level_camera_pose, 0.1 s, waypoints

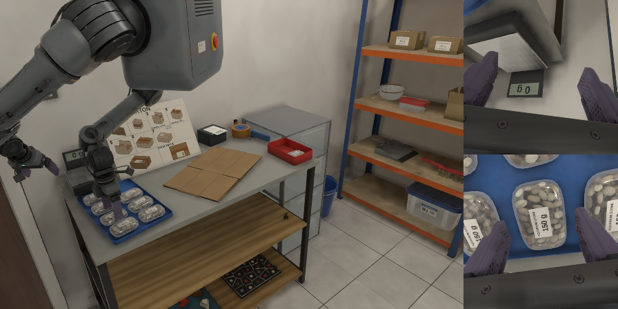R -453 670 938, 0 100 0, 71 0 -71, 76. L -723 552 1024, -3 82 57, -100 0 -5, 94. Base. Camera 714, -2 44 90, 100 3 0
R387667485500600500571500429076 L319638506497582557400500495094 B500500500

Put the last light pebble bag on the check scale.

R387674485500600500571500429076 L319638506496582558400499495094
